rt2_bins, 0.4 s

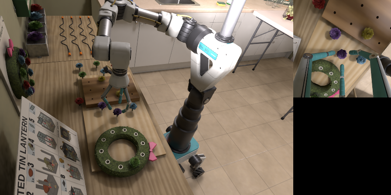R 497 -53 85, -1 0 -100, -98 17 1, 55, tips 0 -34 199, 30 17 200, -30 17 200. Camera 790 522 772, -45 -57 -68, -85 50 14

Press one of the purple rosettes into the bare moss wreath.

0 128 128 118 127 127 128 174 128 128 128 128 128 128 128 128 128
